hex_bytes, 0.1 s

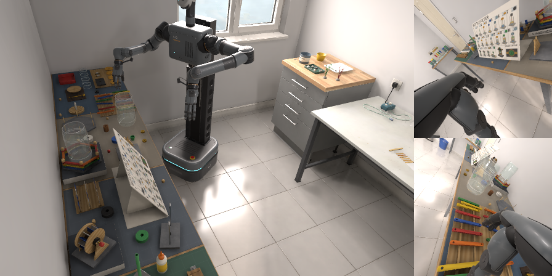R -582 1036 1977, 0 100 0, -7 0 -100, 96, tips 17 -13 122, 29 106 123, 6 107 125, -13 40 68. L -55 939 1473, 1 100 0, 4 0 100, 96, tips 17 13 122, 29 -106 123, 6 -107 125, -18 -107 121. Base. Camera 1143, 3 61 80, 100 -6 0

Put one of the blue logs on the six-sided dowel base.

8118288007D87FF7C73347FF8478008007B57FF8007B6800800800800800800800800800800000800800800800800800800800800800800800800800800
